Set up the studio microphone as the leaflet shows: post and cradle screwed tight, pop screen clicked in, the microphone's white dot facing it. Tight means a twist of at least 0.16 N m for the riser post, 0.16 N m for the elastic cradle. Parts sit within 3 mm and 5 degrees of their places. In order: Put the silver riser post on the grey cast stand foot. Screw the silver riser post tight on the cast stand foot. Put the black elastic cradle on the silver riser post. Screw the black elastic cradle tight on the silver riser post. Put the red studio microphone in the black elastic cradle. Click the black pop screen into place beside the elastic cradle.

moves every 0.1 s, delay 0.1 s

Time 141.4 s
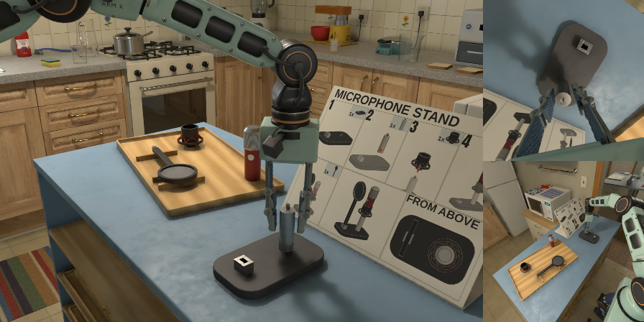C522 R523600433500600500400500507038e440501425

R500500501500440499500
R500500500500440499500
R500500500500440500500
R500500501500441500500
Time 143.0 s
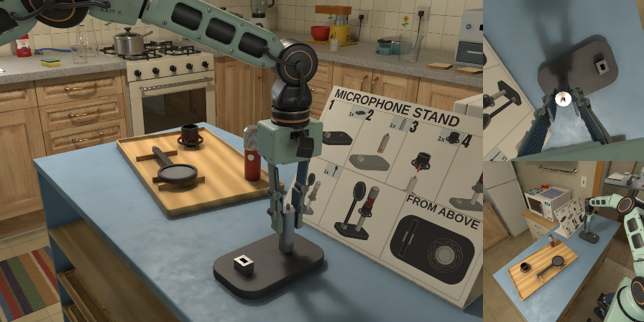C522 R523599433500600500405500468027e440502422

R500501500500559501500
R500501500500559501500
R499501500500559501500
R499501500500559501500e501498509
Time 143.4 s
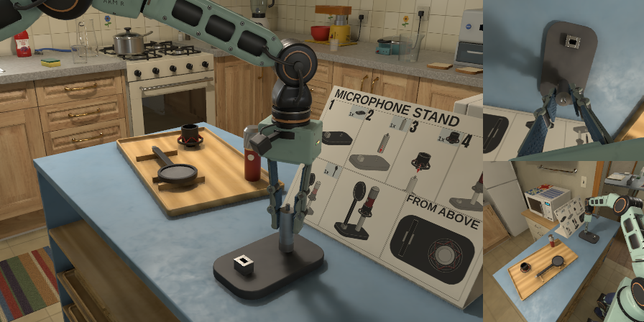C522 R523599433500600500415500553027e440500427

R499501500500560501500
R499501500500560501500
R499501500500560501500
R499501501500560501500
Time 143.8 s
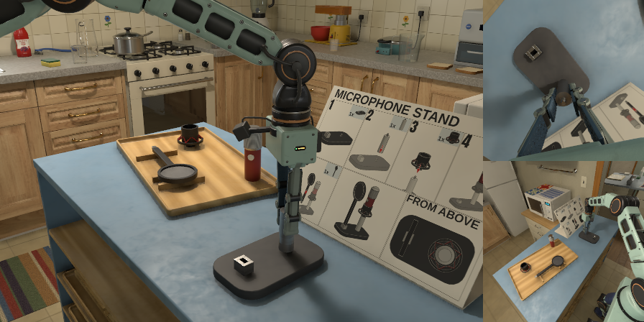C522 R523599433500600500490500599027e440499431

R499501501501559500500
R499501501501559500500
R499501501500559501500
R499501501500559501500
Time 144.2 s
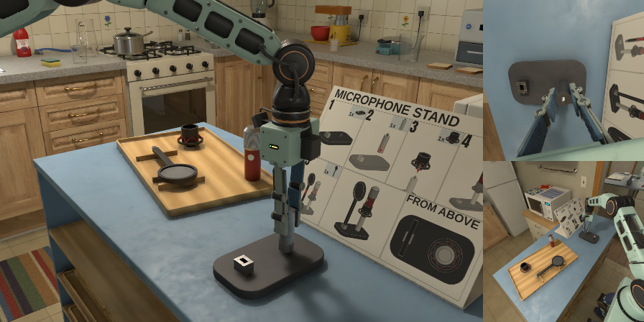C522 R523599433500600500571500570027e441498437

R499501501500559500500e500500509
R499501501500560500500
R499501501500559500500
R499501501500560500500
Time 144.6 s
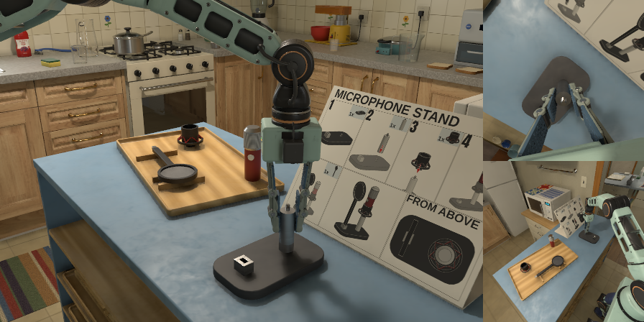C522 R523599433500600500599500489027e441499442

R500501501500560500500
R500501501500559500500
R500501501500560500500
R500501500500560500500
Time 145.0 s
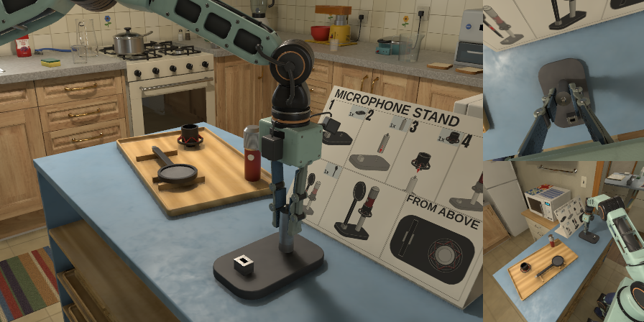C522 R523599433500600500553500415027e442500447

R500501500500555500500
R500501500500534500500
hold
hold
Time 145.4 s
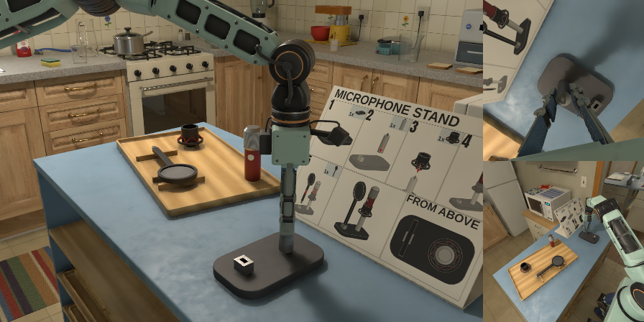C522 R523599434500600500492500400027e442501452

R500501500500500500500
hold
R500501500500500500515
R500501500500500500511
hold
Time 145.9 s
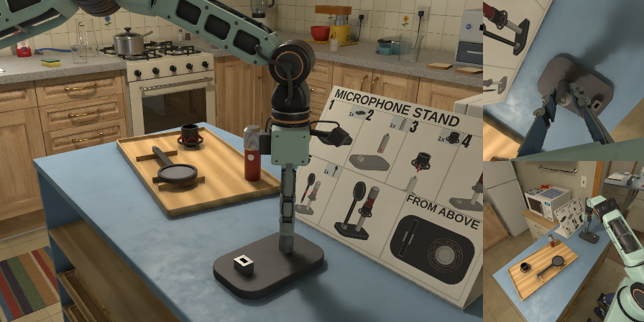C522 R523599434500600500491500400029e442501452

hold
R500500500500496500500
R500500500500475500500
R500500500500452500500
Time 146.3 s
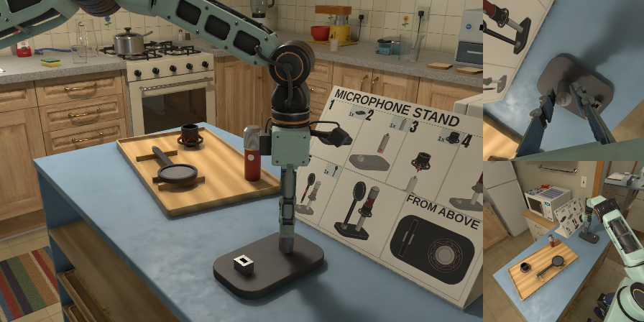C522 R523600434500600500498500400038e442501452

R500499499500442500500
R500500500500440500500
R500500500500441500500
R500500500500441500500
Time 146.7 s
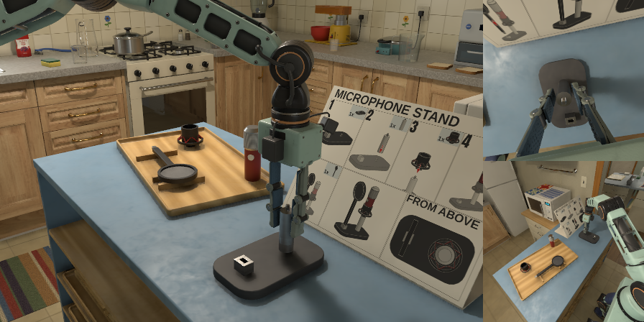C522 R523600434500600500575500434038e442500447

R500499499500441500500e500498484
R500500500500441500500
R501500500500441500500
R500500501500441500500
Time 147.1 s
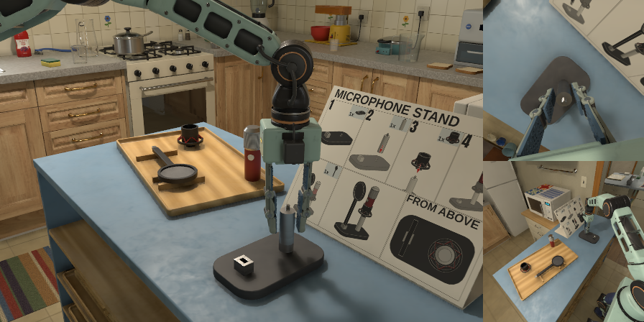C522 R523600433500600500600500505038e441498441

R500500500500441500500
R500500500500441500500
R500500500500441500500
R500500500500440500500
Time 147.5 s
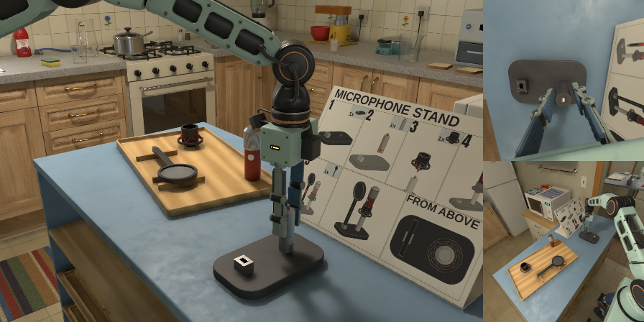C522 R523600433500600500559500581038e441498436

R500500500500440500500
R500500500500440500500
R500500500500441500500
R500500500500441500500
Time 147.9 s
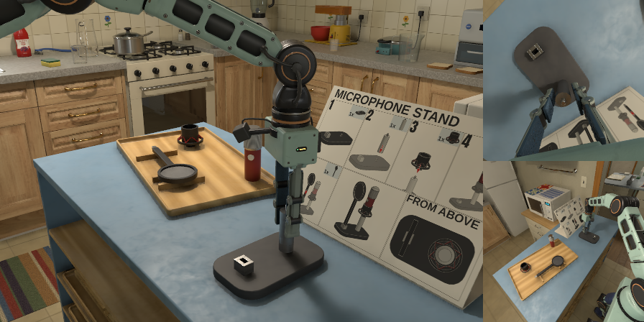C522 R523600433500600500462500592038e441499431

R500500500500441500500e499504487
R500500500500440499500
R500500500500441499500
R499500500499440500500
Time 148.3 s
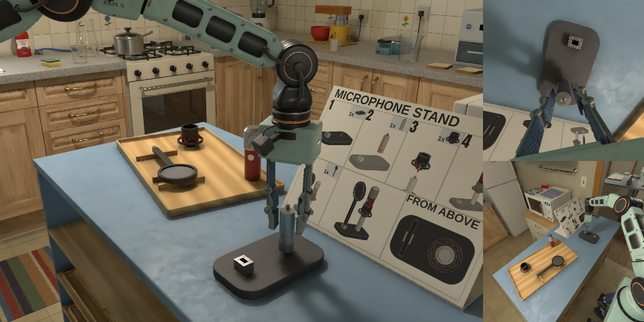C522 R523600433500600500404500528038e440500426

R500500501499441500500
R501500500500440499500
R500500500500441499500
R500500499500440500500e499507488
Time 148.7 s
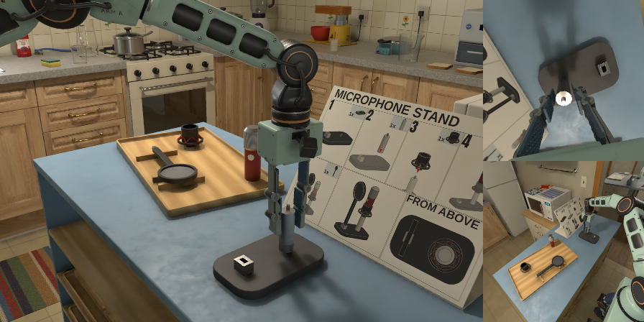C522 R523600433500600500412500452038e440502422

R500500500500441500500
R500500499500445500462
R500500500500466500500
R500500500500487500500
